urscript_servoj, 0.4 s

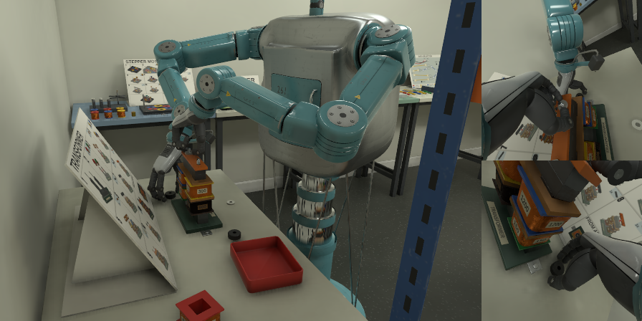R joints 89 34 -118 108 32 -52 87, 475 -117 17, -6 0 -100, 96 27 -6, 42, tips 16 18 124, 22 75 125, 4 75 126. L joints 66 19 -64 100 64 -71 -2, 457 -32 149, 0 0 -100, -31 95 0, 9, tips 17 -29 106, 18 -62 107, 6 -44 73. Torso joints 312. Base. Camera 875 747 451, -56 -75 -34, -80 59 2
servoj([1.5459, 0.6013, -2.0647, 1.8844, 0.5605, -0.9076, 1.5147]) # right
rq_move(144) # right
set_thumb([0.016, 0.018, 0.124]) # right
set_index([0.022, 0.075, 0.125]) # right
set_middle([0.004, 0.075, 0.126]) # right
servoj([1.1531, 0.3368, -1.1140, 1.7475, 1.1219, -1.2345, -0.0423]) # left
rq_move(232) # left
set_thumb([0.017, -0.029, 0.106]) # left
set_index([0.018, -0.062, 0.107]) # left
set_middle([0.006, -0.044, 0.073]) # left
set_torso([0.312])
set_base([0.000, 0.000, 0.0000])

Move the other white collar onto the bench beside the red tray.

set_middle([0.004, 0.076, 0.126]) # right
servoj([1.1734, 0.3347, -1.1018, 1.7565, 1.1371, -1.2588, -0.0305]) # left
rq_move(243) # left
set_thumb([0.017, -0.031, 0.106]) # left
set_index([0.019, -0.059, 0.106]) # left
set_middle([0.006, -0.044, 0.069]) # left
set_base([0.000, 0.000, 0.0003])
